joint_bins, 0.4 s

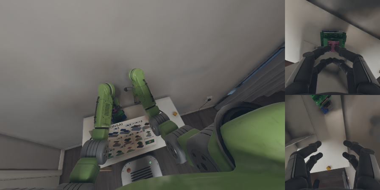R joints -10 20 17 81 109 160 131, 548 -116 239, 0 0 -100, 98 -21 0, 57, tips 18 -36 146, 18 37 146, -18 36 146, -18 -36 146. L joints -17 0 47 60 128 136 -102, 514 70 205, 0 0 -100, 39 -92 0, 6, tips 18 11 146, 18 -11 147, -18 -6 144, -18 6 144. Torso joints 831. Base. Camera 105 -21 909, 57 -17 -81, -29 -96 0

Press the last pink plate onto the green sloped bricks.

128 128 128 128 128 128 128 115 128 128 128 128 128 128 128 128 128 128 128 128 129 135 124 121 128 127 128 0 128 128 128 128 127 129 128 128 128 128 128 128 128 128 128 128
